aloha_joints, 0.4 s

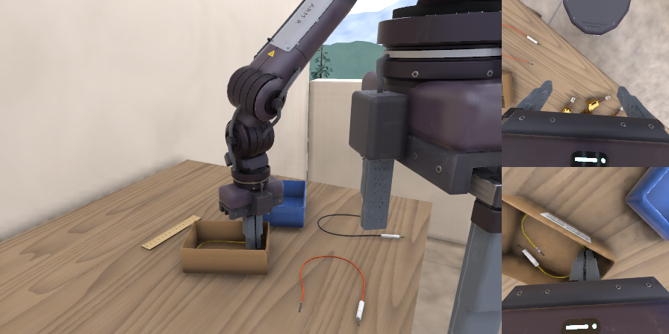R joints -59 129 17 95 -40 16 11, 457 -418 23, 0 1 -100, -89 -45 0, 2. L joints 149 -6 -127 110 -28 42 -150, 371 -59 233, 0 0 -100, 0 100 0, 110. Torso joints 725. Camera 493 125 374, -6 -94 -34, -100 8 -3
[2.599, -0.111, -2.223, 1.919, -0.495, 0.730, -2.617, 1.00, -1.027, 2.252, 0.288, 1.650, -0.705, 0.272, 0.198, 0.02, 0.725]

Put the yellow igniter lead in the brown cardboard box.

[2.599, -0.111, -2.223, 1.919, -0.495, 0.730, -2.617, 1.00, -1.028, 2.253, 0.289, 1.649, -0.704, 0.273, 0.198, 0.13, 0.725]
